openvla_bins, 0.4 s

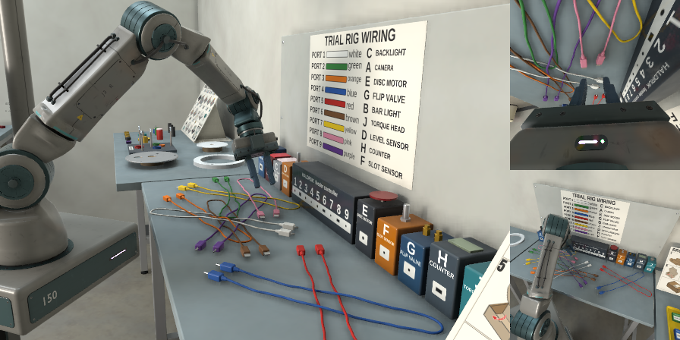R 24 30 1124, 26 94 -22, 95 -20 24, 30. Base. Camera 1237, 0 -97 -24

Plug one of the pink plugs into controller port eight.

143 143 143 128 182 137 70 128 128 128
